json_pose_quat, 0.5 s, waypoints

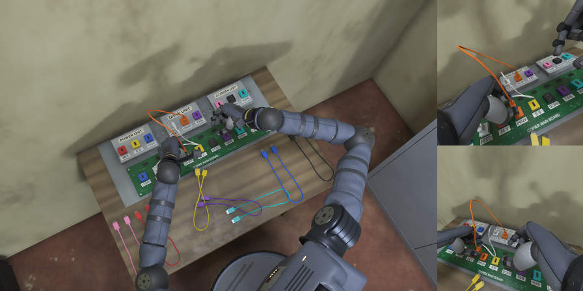R 544 -313 193, 24 51 -83, 90 -43 1, 14, tips 15 26 125, 15 67 125, 6 43 74, -10 40 66, -21 39 60. L 604 -205 100, -14 -36 -92, -89 46 -4, 3, tips 17 -33 124, 16 -59 125, 6 -45 62, -10 -43 56, -22 -42 51. Base. Camera 230 141 1489, 19 -29 -94, -79 -61 3
{"right": {"position": [0.544, -0.313, 0.193], "rotation": [0.154, -0.807, -0.513, -0.250], "gripper": 0.014, "thumb": [0.015, 0.026, 0.125], "index": [0.015, 0.067, 0.125], "middle": [0.006, 0.043, 0.074], "ring": [-0.010, 0.040, 0.066], "little": [-0.021, 0.039, 0.060]}, "left": {"position": [0.604, -0.205, 0.100], "rotation": [0.157, 0.508, -0.839, 0.117], "gripper": 0.003, "thumb": [0.017, -0.033, 0.124], "index": [0.016, -0.059, 0.125], "middle": [0.006, -0.045, 0.062], "ring": [-0.010, -0.043, 0.056], "little": [-0.022, -0.042, 0.051]}, "base": [0.000, 0.000, 0.000]}

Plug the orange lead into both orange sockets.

{"right": {"position": [0.502, -0.316, 0.156], "rotation": [0.158, -0.803, -0.519, -0.248], "gripper": 0.013, "ring": [-0.010, 0.040, 0.065]}, "left": {"position": [0.605, -0.208, 0.070], "rotation": [0.154, 0.511, -0.838, 0.117], "gripper": 0.000, "thumb": [0.020, -0.067, 0.108], "index": [0.023, -0.026, 0.107], "ring": [-0.010, -0.044, 0.055]}, "base": [0.000, 0.000, 0.001]}
